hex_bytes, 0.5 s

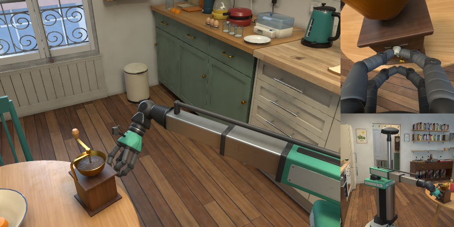R -205 690 758, -45 63 -64, -64 26 72, 8, tips 19 -12 145, 18 12 145, -18 5 143, -18 -6 143. Camera 1500, -1 52 86, 100 2 0

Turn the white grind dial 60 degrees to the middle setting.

80F7E37E1A476E8A5DFFF800800800800800800800800800800800800
